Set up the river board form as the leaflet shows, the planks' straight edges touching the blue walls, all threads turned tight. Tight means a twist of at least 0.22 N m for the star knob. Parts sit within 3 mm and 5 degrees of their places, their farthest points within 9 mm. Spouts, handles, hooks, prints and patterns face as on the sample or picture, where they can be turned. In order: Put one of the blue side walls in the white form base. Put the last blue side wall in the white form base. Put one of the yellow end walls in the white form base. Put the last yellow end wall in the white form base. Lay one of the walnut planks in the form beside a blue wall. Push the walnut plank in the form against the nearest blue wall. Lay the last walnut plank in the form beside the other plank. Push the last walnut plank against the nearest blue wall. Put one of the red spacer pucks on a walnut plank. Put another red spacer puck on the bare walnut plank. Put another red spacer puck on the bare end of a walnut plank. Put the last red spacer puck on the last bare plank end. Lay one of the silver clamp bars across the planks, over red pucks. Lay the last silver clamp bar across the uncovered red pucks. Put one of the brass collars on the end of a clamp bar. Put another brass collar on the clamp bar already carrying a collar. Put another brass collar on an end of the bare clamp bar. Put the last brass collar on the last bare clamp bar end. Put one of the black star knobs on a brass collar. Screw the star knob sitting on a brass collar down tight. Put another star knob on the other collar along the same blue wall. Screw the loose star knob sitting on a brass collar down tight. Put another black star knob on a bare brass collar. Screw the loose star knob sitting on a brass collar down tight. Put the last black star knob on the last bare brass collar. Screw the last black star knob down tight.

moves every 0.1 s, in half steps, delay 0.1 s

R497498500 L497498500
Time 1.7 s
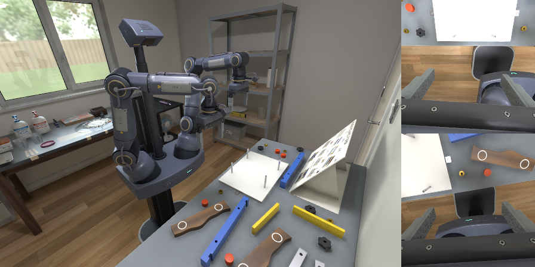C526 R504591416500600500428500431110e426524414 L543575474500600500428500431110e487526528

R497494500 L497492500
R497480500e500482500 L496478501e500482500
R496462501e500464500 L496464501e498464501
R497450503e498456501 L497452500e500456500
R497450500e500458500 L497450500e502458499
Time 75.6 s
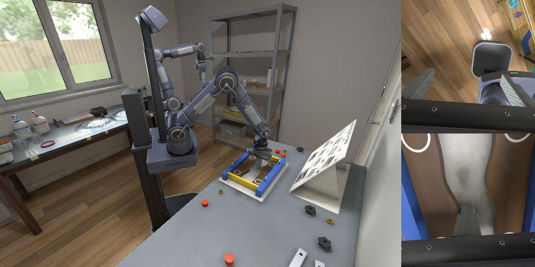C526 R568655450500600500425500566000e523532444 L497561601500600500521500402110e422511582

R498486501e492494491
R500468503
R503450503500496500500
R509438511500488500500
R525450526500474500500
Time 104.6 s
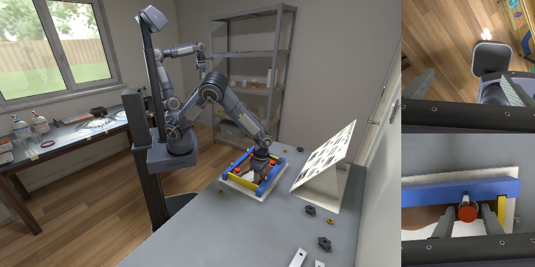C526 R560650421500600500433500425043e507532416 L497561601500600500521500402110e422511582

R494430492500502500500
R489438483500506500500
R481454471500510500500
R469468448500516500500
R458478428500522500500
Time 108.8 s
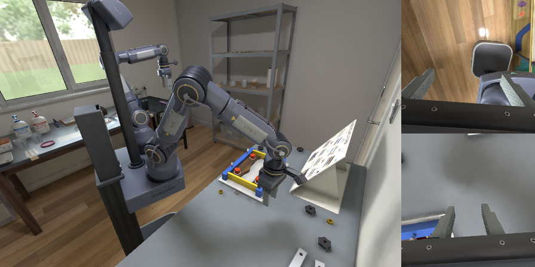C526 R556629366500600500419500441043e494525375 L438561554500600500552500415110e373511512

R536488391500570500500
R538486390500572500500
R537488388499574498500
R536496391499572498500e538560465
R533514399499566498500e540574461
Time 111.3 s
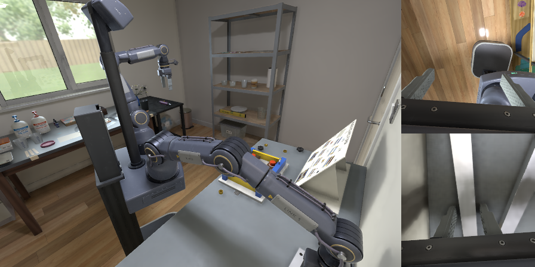C526 R574661316500600500413500550025e516570359 L439561554500600500552500415110e374511512

hold
hold
hold
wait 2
R498482501
R498464504
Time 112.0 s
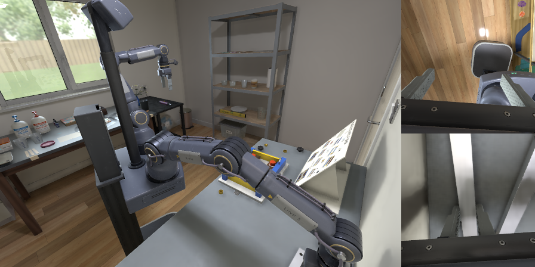C526 R574660316500600500413500550024e516570359 L439561554500600500552500415110e374511512

R498432513500498500500
R497408524500494500500
R498398544500488500500
R499402567500482500500
R497422589500478500500
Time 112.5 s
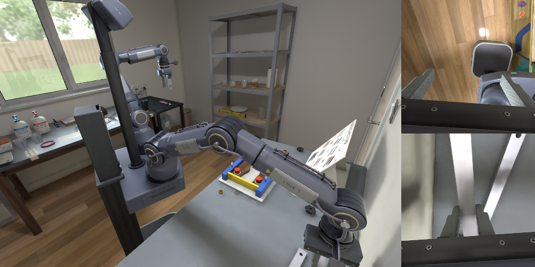C526 R574636328500600500408500540024e512551365 L438561554500600500552500415110e374511512

R495440606500474500500e472422542
R496460613500472500500e476438536
R499470616500470500500
R495482619501468502500
R495490622501468502500
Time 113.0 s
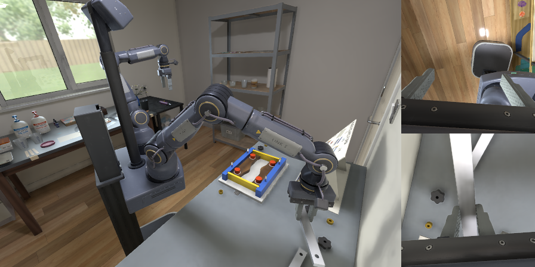C526 R573628356500600500401500516024e506534376 L438561554500600500552500415110e374511512

R497492623500470500500
R497494623500470500500
R497496620500468500500
R495498622500468500500
R495496622500470500500
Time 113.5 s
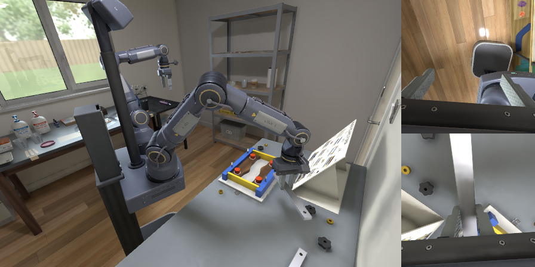C526 R573627390500600500401500486024e505529386 L438561554500600500552500415110e373511512

R497496620500470500500e512500529
R497498620500468500500e516504528
R497498620502468499500
R497498620502470499500
R497498620500470500500
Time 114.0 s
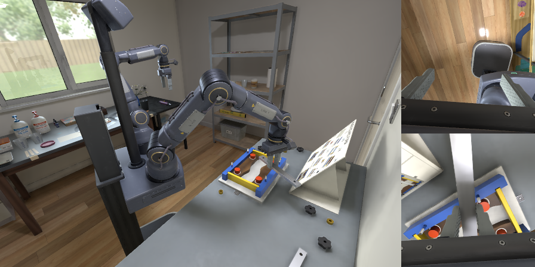C526 R572627423500600500409500458024e510529396 L438561554500600500552500415110e373511511

R497496623500468500500
R497496620500468500500
R497498620500468500500
R497502618502470499500
R497516602502474499500
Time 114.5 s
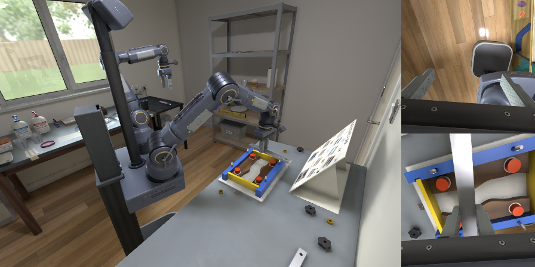C526 R572627456500600500426500433024e517535412 L438561554500600500552500415110e373511511

R496530576500480500500e527538545
R497534547500488500500
R498528520502496499500
R498520504502498499500
R497514500
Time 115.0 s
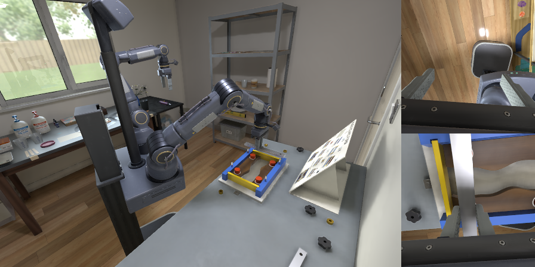C526 R572635468500600500434500425024e521542419 L438561554500600500552500415110e373511511

R499508498
hold
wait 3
R499500498
R496502498
R496506498
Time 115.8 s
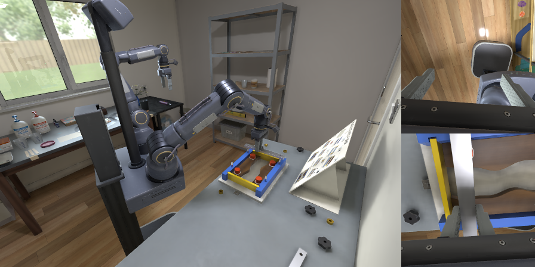C526 R572637468500600500434500425024e522542419 L438561554500600500552500415110e373511511

R499506498499500498500
R499510498
R499510498
R499506498
hold
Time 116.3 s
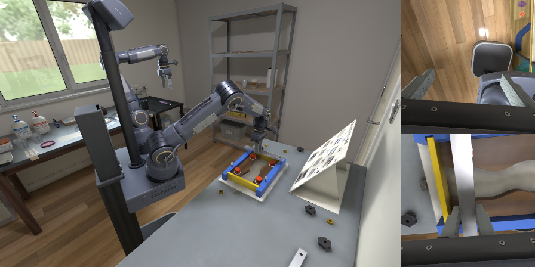C526 R571640468500600500434500425024e522543420 L438561554500600500552500415110e373511511

hold
hold
R499518498
R499538498
R499534498
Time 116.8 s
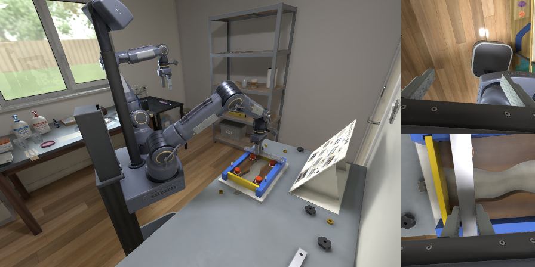C526 R571645468500600500434500425024e524545421 L438561554500600500552500415110e373511511

R499516498500500500514
R497504500
hold
hold
hold
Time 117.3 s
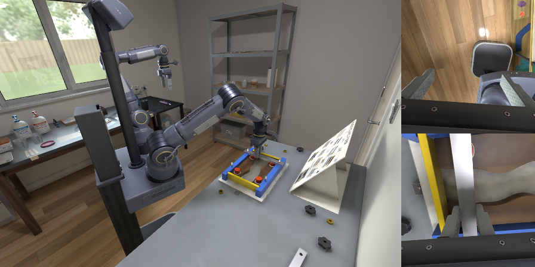C526 R571647468500600500434500425037e524547421 L438561554500600500552500415110e373511511

R499498498
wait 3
R497484497
R499466493500502500505
R496450477500508500500
R494446455500516500500
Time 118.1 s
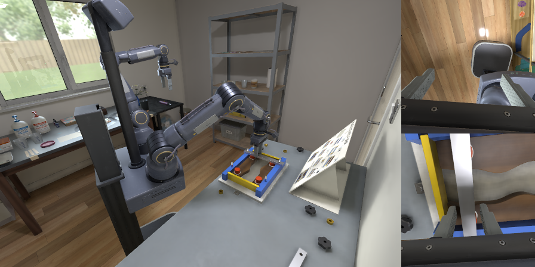C526 R571642467500600500433500426041e522543419 L438561554500600500552500415110e373511511

R491458421500526500500
R489478394500536500500e474464435
R489490381500540500500
R488496377500542500500
R486498378500542500500
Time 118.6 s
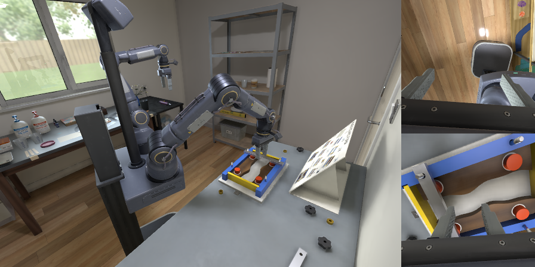C526 R569635439500600500412500452043e514532403 L438561554500600500552500415110e373511511

R488500374500544500500
R488500374500542500500
R488498377500542500500
R489498378500542500500
R488498377500542500500
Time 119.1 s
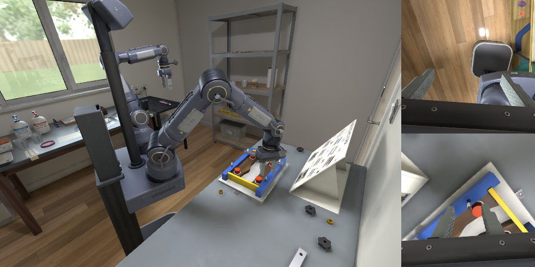C526 R566635408500600500401500487043e506527391 L438561554500600500552500415110e373511511

R488498377500542500500e482498460
R488498377500542500500e486504462
R489500376498542501500e490506467
R491500377498542501500
R489500381500540500500
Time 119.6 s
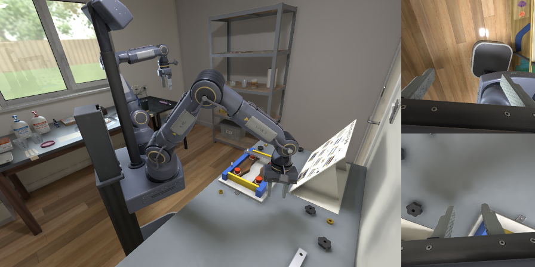C526 R564635371499600500405499532043e502528381 L438561554500600500552500415110e373511512

R488502380499540498500
R488506377499542498500
R489512381500540500500
R491526390500536500500
R491542406500532500500
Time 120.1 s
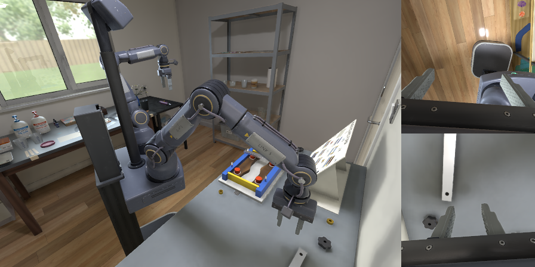C526 R561637341500600500421500562043e505536372 L438561554500600500552500415110e373511512

R493562436499522498500
R494574465499512498500
R497560487
R499538496e507524486
R497518500
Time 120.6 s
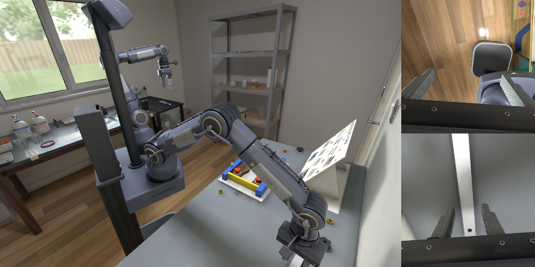C526 R560654328500600500431500573043e510548365 L439561554500600500552500415110e373511512

hold
hold
R500496503500502500500
hold
R498498501500500500500
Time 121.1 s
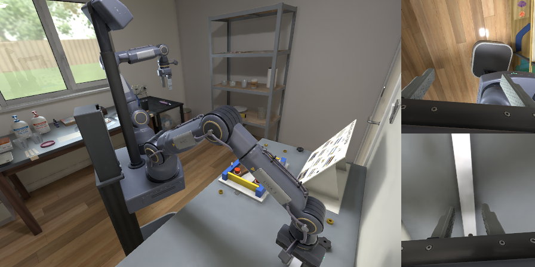C526 R560655328500600500432500573043e510548365 L438561554500600500552500415110e373511512

R497500500
R498508501
R498518501
R498522501
R500518500500498500460
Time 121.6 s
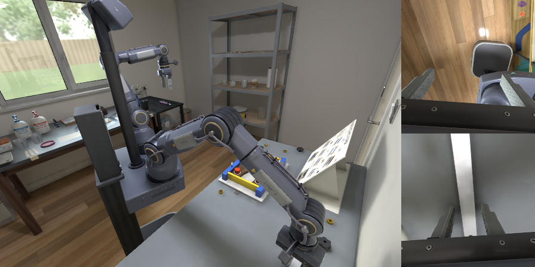C526 R560658328500600500432500573043e511551364 L438561554500600500552500415110e373511512

R500512500500498500460
R498506501499500498460
hold
R498496501500500500469
hold
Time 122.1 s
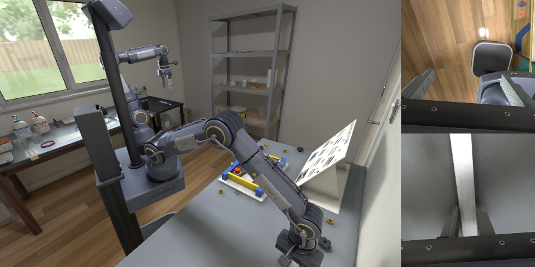C526 R561661328500600500431500573024e512552364 L438561554500600500552500415110e373511512

hold
hold
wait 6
R497482503
R495462504
R495434510500496500500
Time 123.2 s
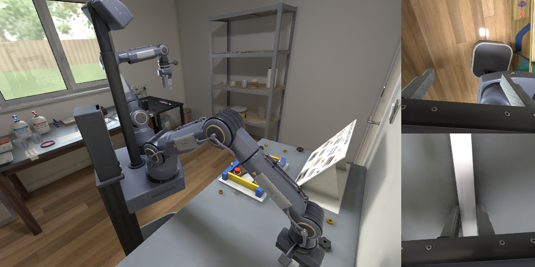C526 R560656329500600500431500572024e511549365 L439561554500600500552500415110e373511512

R495410519500492500500
R491398536500484500500
R487400556500476500500
R485416578498466501500
R483434598498456501500
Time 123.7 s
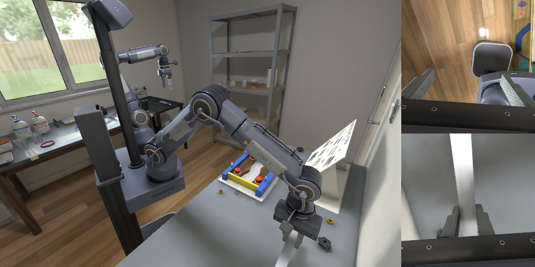C526 R559633341500600499419501558024e501531374 L438561554500600500552500415110e373511512

R481460610501452502500e456452529
R479478615501450502500
R479488615500448500500
R481492618500448500500
R480496619501448502500
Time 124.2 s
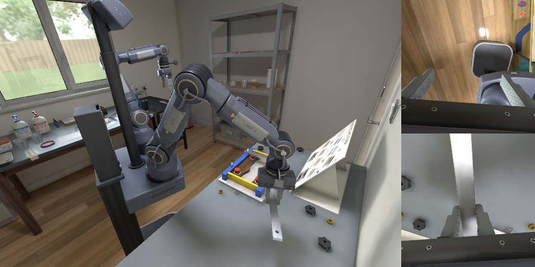C526 R553627373500600499401500513024e492521382 L438561554500600500552500415110e374511512

R479498617501448502500
R479498617500450500500
R480498619502448499500
R480498619502448499500
R478498620501448502500
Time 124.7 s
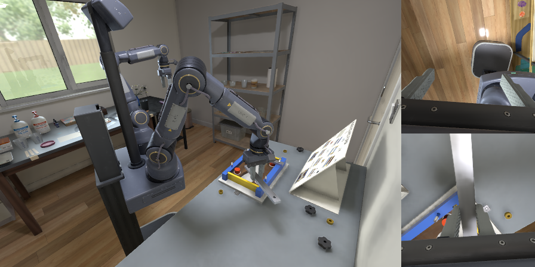C526 R548627405501600500407500464024e491518387 L438561554500600500552500415110e374511512

R480500616500448500500
R479504615500448500500e531510521
R482516596500456500500e538516520
R485528575500466500500
R492530546503480500500
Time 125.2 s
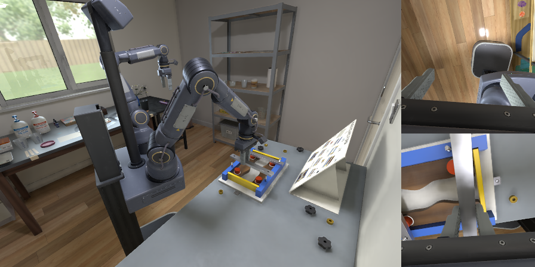C526 R544631434500600499431500428024e499521394 L438561554500600500552500415110e373511512

R494526521502492499500
R497520505500498500500
R498512501
R499506498500500500500
R499500498
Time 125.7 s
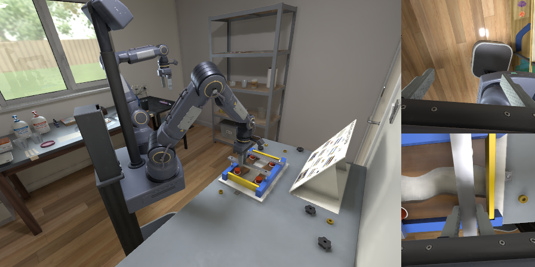C526 R543636437500600500434500425024e503524396 L438561554500600500552500415110e373511511

hold
hold
R499498498
hold
R500500497
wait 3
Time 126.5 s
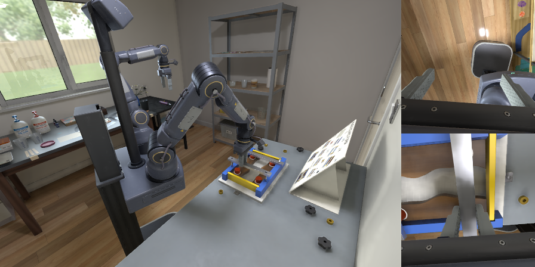C526 R543637436500600500434500425024e504524396 L438561554500600500552500415110e373511511

R499502498
R499506498
R497506500
R497506500
R497510500
R499512498
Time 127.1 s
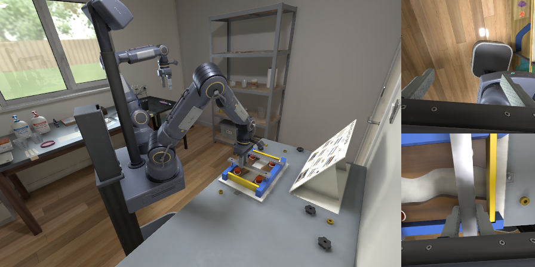C526 R543639436500600500434500425024e505525396 L438561554500600500552500415110e373511511

hold
R499500498
hold
hold
R500518500
R500538500
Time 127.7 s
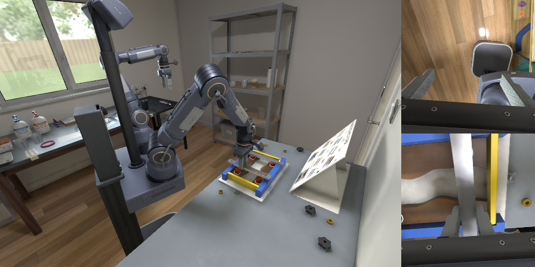C526 R543641436500600500434500425024e507526397 L438561554500600500552500415110e373511511

R497532500
R497516500502498499514
hold
hold
hold
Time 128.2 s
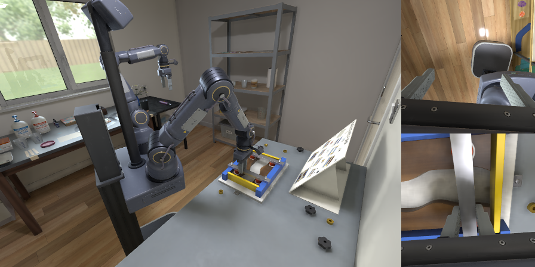C526 R543647436500600500434500425024e509528398 L438561554500600500552500415110e373511511

hold
hold
hold
hold
R497482497
R492468494499502498500
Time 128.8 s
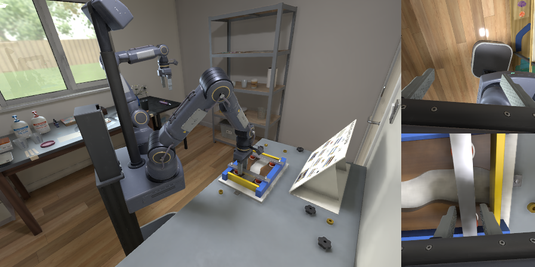C526 R543646436500600500434500425038e509528398 L438561554500600500552500415110e373511511

R470468480
R446478464500504500500
R422488445501506502500
R404496432500506500500
R402506431500506500500
